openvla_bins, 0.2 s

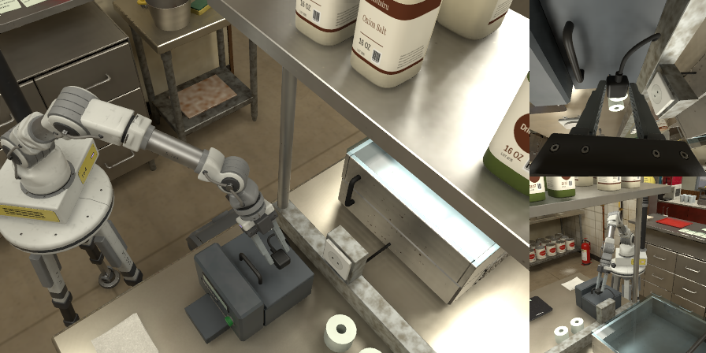R 29 181 1139, 39 75 52, 78 -58 24, 37. Camera 2051, 0 -62 -78

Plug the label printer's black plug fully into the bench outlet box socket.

132 128 125 130 138 129 0
